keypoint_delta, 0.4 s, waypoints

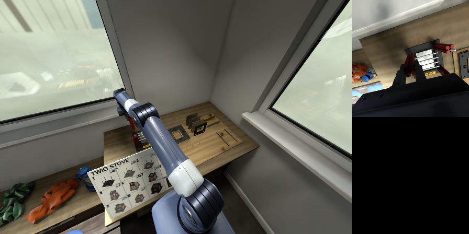R -342 615 630, -4 100 9, 91 0 42, 24. Base. Camera 813, 0 69 73, 100 0 0

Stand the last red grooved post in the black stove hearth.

R500564500521500510478500490 B500500500
